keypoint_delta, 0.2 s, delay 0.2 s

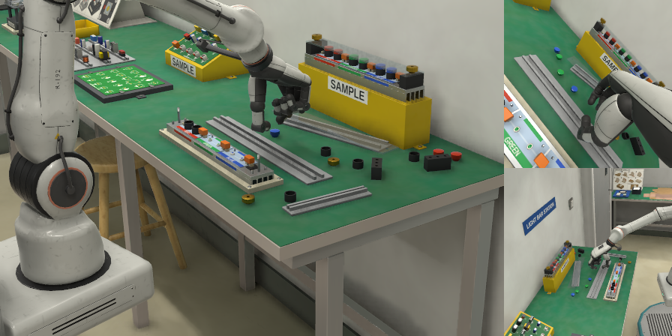R 32 633 1693, 0 100 1, 62 -1 79, 17, tips 24 40 154, 25 94 156, 9 62 105, -14 57 94, -30 56 84. Base. Camera 688, -1 39 92, 100 3 0

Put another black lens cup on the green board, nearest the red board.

R588514477506501503498501498t500500500i500500500m500500500r500500499l500499500 B500500500
